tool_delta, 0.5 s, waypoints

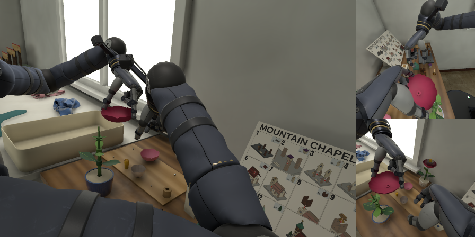R -65 252 554, -42 89 18, 40 0 92, 18, tips 15 23 124, 15 70 126, 6 44 74, -10 40 66, -21 39 59. L -151 231 643, -20 88 -43, -90 0 43, 66, tips 15 7 124, 15 -102 125, 6 -45 62, -10 -42 56, -22 -42 51. Camera 503, 4 35 94, 99 -11 0

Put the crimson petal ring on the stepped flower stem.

R500500500500500500501t500500500i500500500m500500499r500500500l500500499 L529528517500500500485t500490502i500511502m500500500r500501501l500500500
